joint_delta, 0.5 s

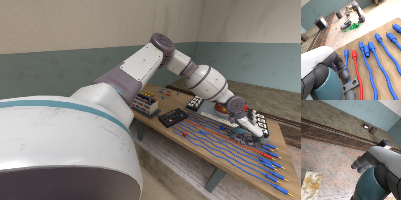R joints 115 39 -45 99 57 -106 42, 804 -215 359, 0 0 -100, 100 -1 0, 119, tips 21 -14 152, 30 130 154, 6 130 155. L joints -32 132 39 97 123 -20 -25, 796 251 -1, 3 -2 -100, -68 73 -4, 16, tips 24 -33 133, 26 -84 135, 8 -54 93. Torso joints 344. Base. Head 70 31. Camera 192 84 497, 29 80 -52, 94 -34 0

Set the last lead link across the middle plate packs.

R500499500499500500500500 L495500501498500502498493t500495500i501506500m500500500 B500500500
